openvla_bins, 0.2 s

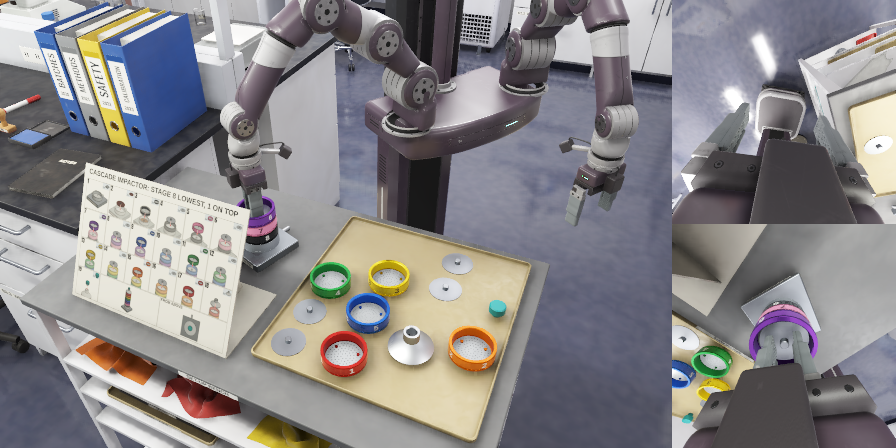R -188 -37 1271, 4 77 63, -47 -54 70, 26. L 568 -29 1241, 4 78 62, -87 33 -36, 94. Base. Camera 877, -4 -78 -62

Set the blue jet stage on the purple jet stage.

128 114 115 128 128 128 70 128 128 128 128 128 128 255 128 128 128
